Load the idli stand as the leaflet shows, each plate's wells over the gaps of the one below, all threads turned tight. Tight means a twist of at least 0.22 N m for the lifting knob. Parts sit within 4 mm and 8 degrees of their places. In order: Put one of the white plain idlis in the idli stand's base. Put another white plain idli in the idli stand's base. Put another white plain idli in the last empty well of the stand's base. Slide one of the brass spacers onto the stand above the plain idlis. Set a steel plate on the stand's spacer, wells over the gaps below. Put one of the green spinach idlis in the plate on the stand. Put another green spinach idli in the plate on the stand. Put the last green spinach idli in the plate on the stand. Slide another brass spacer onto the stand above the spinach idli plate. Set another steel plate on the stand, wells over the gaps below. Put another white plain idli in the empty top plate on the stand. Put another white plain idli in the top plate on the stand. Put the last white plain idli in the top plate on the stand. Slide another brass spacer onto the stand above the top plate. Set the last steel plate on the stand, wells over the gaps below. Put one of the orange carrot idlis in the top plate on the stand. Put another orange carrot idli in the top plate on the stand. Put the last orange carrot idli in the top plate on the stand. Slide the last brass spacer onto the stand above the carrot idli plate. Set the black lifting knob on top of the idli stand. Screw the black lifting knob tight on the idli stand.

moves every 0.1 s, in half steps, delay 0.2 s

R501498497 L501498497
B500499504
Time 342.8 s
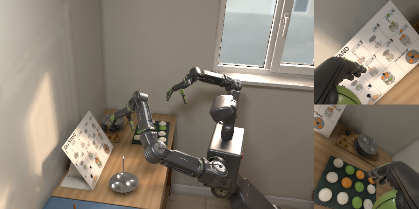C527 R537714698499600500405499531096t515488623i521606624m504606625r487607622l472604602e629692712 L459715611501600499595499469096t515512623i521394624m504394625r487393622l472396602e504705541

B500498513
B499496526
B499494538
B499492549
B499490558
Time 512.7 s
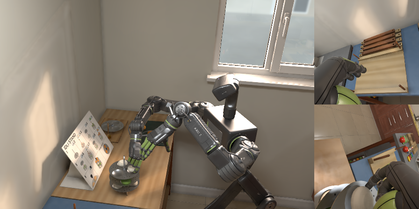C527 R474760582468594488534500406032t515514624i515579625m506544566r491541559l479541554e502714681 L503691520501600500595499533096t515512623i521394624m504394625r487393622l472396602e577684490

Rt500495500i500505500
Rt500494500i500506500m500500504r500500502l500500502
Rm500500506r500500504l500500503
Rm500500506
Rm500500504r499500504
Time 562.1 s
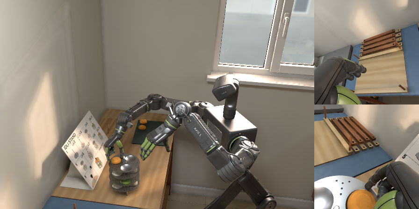C527 R450750588521591463413500451038t515510624i515581625m507544567r490541560l478541554e502710683 L503691520501600500595499533096t515512623i521394624m504394625r487393622l472396602e576685490

hold
Rl500500502
Rr500500501
hold
Rm500500501l501498502
R503496503
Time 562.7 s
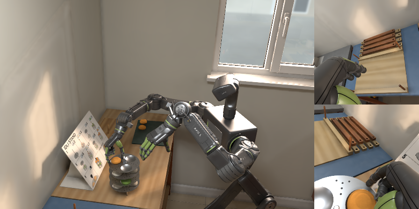C527 R450750588521591463413500451043t515507624i515586625m507544573r490540566l478541558e502710683 L503691520501600500595499533096t515512623i521394624m504394625r487393622l472396602e576685490

R503484518l500499501
R505470538501498502500t500498500i500502500
R511466572505496503500
R516472602510496505500t500499500
R520482617511494507500
R525494624512494507500e552496583
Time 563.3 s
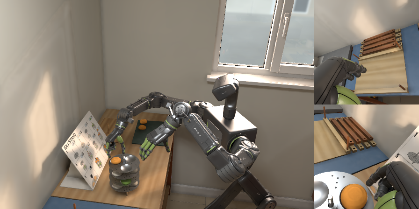C527 R451745597520591465414500449045t515506624i515588625m507544574r490540566l478539560e505709690 L503691520501600500595499533096t515512623i521394624m504394625r487393622l472396602e577685490

R525504626512492507500e557498579
R525510624515492508500
R524516622516492510500
R526520622516490510500
R527524619516490510500
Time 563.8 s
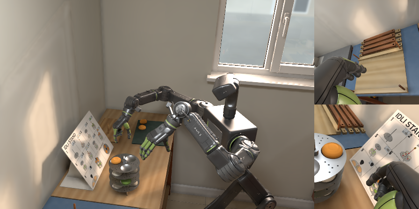C527 R457745631515596477417499445045t515505624i515588625m507544574r490540566l478539560e520708712 L503691521501600500595499533096t515512623i521394624m504394625r487393622l472396602e577685490

R529526619518492511500
R529530619518492511500
R529532619516490512500
R529532617517490514500
R529532617517490514500
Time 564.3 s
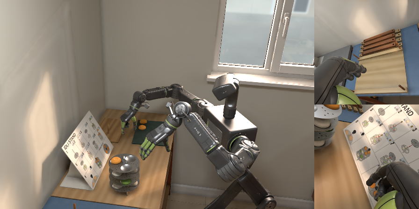C527 R463752665505600493422500438045t515505624i515588625m507544574r490540566l478539560e540711728 L503691521501600500595499533096t515512623i521394624m504394625r487393622l472396602e576685490

R531536616517490514500e573506522 Le500502500
R531536616514492512500
R529534617514492512500
R529536619514490512500
R531536618514490512500
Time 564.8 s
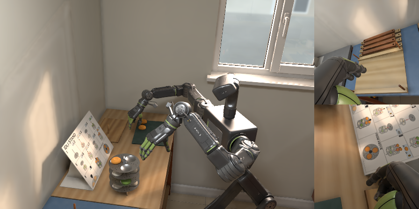C527 R470762699492599507427499431045t515505624i515588625m507544574r490540566l478539560e561712736 L503691521501600500595499533096t515512623i521394624m504394625r487393622l472396602e576685490

R531536618512492513500e545514503 Le502500499
R529534619512494513500e538520501
R529530619512494511500
R529526610509494510500
R524522595506496507500
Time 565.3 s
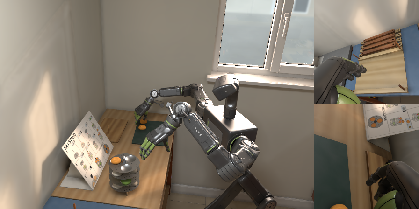C527 R478773732480596518433499426045t515505624i515588625m507544574r490540566l478539560e575714737 L503691521501600500595499533096t515512623i521394624m504394625r487393622l472396602e576685490

R517514570505498503500
R511506545504498501500
R506500519
R501498504
hold
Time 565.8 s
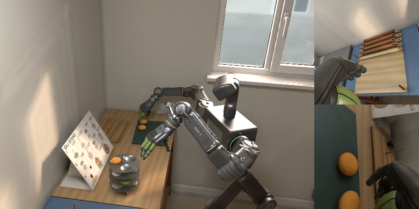C527 R483779756474594522435500424045t515505624i515588625m507544574r490540566l478539560e575718737 L503690521501600500595499533096t515512623i521394624m504394625r487393622l472396602e577685490

hold
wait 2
R501496498
R501496496
hold
hold
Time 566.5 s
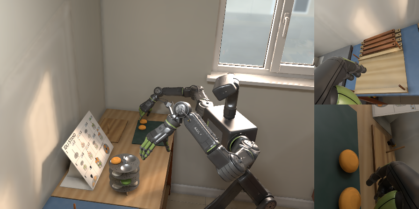C527 R483779756474594522435500424045t515505624i515588625m507544574r490540566l478539560e575718737 L503691521501600500595499533096t515512623i521394624m504394625r487393622l472396602e577685490

hold
R500516500
R498536499t500505500i500495500
R498538499
R502530499t500505500i500495500
R503516497t500504500i500495500
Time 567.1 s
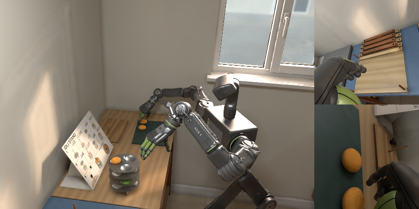C527 R482783756474594522435500424044t515506624i515587625m507544574r490540566l478539560e574719737 L503691521501600500595499533096t515512623i521394624m504394625r487393622l472396602e577685490

Rt500504500i500495500
Rt500504500i500495500
Rt500504500i500495500
Rt500503500i500497500m500500499
Rt500505500i500495500m500500497r500500498l501500497
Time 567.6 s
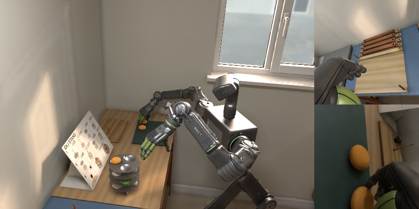C527 R482788756474594522435500424034t515513624i515580626m507544574r490540566l478539560e573720737 L503691521501600500595499533096t515512623i521394624m504394625r487393622l472396602e577685490

Rt501505500r500500497
Rt501507499i501493499m500500497r500500497
Rm500500497r500500497l500500498
Rm500500497r500500497l500500498
R501494498m500500497r500501498l500501498
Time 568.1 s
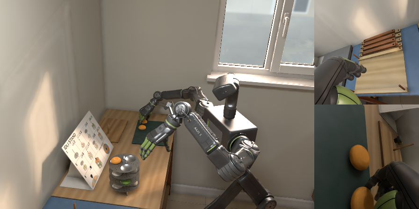C527 R482788756474594522435500424033t515513624i515578626m507544571r490540563l479539557e573720737 L503691521501600500595499533096t515512623i521394624m504394625r487393622l472396602e577685490

R500478492
R496460478
R493446450m500500499r499501499l500500499
R491438421
R491440400
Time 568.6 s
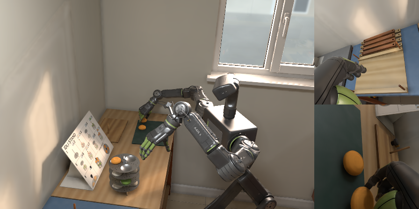C527 R481782753474594522435500424033t515513624i515578625m507544567r490540560l479540554e574718737 L503691521501600500595499533096t515512623i521394624m504394625r487393622l472396602e577685490

R493446387
R498454382498500501500e513484500
R499458379e502490501
R501462379
R503464376
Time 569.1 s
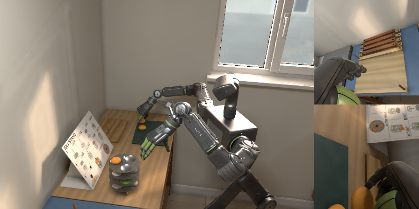C527 R480768724474594522435500424033t515513624i515578625m507544567r490541560l478540554e579712737 L503691521501600500595499533096t515512623i521394624m504394625r487393622l472396602e577685490

R507466377
R509468376
R509470376e447506497
R509470376e433510493
R509470376498500501500e419508489
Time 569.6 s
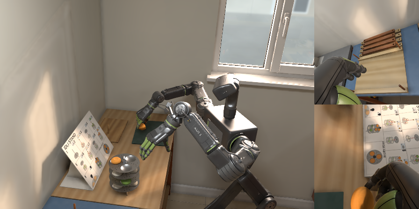C527 R481758687474594522435500424033t515513624i515578625m507544567r490541560l478540554e570710737 L503691521501600500595499533096t515512623i521394624m504394625r487393622l472396602e576685490

R509474376
R509474376
R511476376
R511476376
R509476376
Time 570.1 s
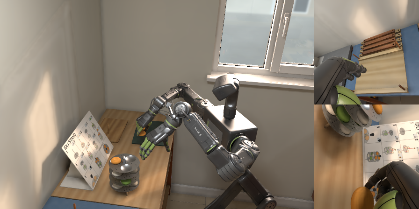C527 R482752656474594522435500424033t515513624i515578625m507544567r490541560l478540554e549711732 L503691521501600500595499533096t515512623i521394624m504394625r487393622l472396602e576684490

R509478376
R506480375e391488395
R502480376e404482381
R501480377e418484374
R496484376e433488374
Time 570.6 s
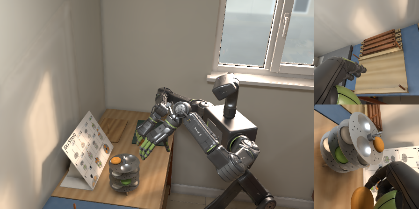C527 R484746622474594522435500424033t515513624i515578625m507544567r490541560l478540554e517711709 L503690521501600500595499533096t515512623i521394624m504394625r487393622l472396602e577684489

R488482376e448486376
R476486378e462490380
R466490385e475492382
R452494402e486498404
R442496424e493502423
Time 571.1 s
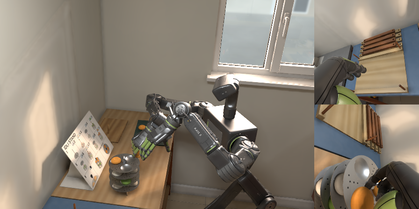C527 R479742588475594522435500424033t515513624i515578625m507544567r490541560l478540554e500706675 L503691520501600500595499533096t515512623i521394624m504394625r487393622l472396602e577685490

R446500453e498504451
R460502479e500500479
R478500496e500500494
Re499506498
hold
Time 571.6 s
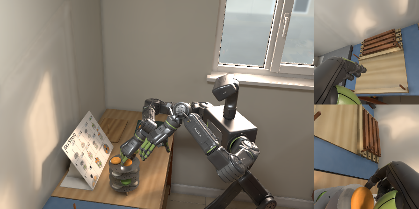C527 R466743572475594522435500424033t515513624i515578625m507544567r490541560l478540554e498706656 L503691520501600500595499533096t515512623i521394624m504394625r487393622l472396602e577685490

hold
hold
hold
R502498506
hold
R502498506
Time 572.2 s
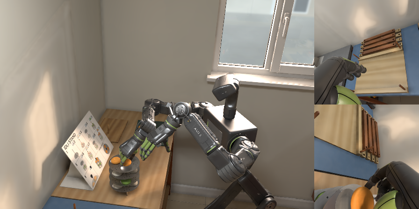C527 R466742572474594522435500424033t515513624i515578625m507544567r490541560l478540554e498706656 L503691520501600500595499533096t515512623i521394624m504394625r487393622l472396602e577684490

hold
hold
R502516501
R502532501
R502532501
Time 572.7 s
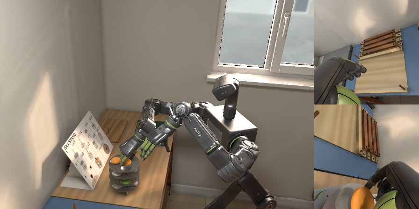C527 R466743573474594522435500424033t515513624i515578625m507544567r490541560l478540554e498706657 L503691520501600500595499533096t515512623i521394624m504394625r487393622l472396602e577684490

R501522502t500505500i500495500
R503512503t500502500i500498500
R503502503t500499500i500501500
Rt500497500i500503500
Rt500495500i500505500
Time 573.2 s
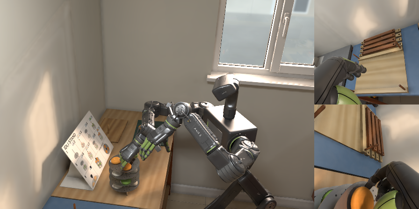C527 R467750573474594522435500424034t515513624i515579626m507544567r490541560l478540554e498711658 L503691520501600500595499533096t515512623i521394624m504394625r487393622l472396602e577684490

Rt500495500i500507500m500500503r500500502l500500502
Ri500505500m500500505r500501503
Rm500500506r500500504
Rr500500502l500500502
Rm500500503r500500502
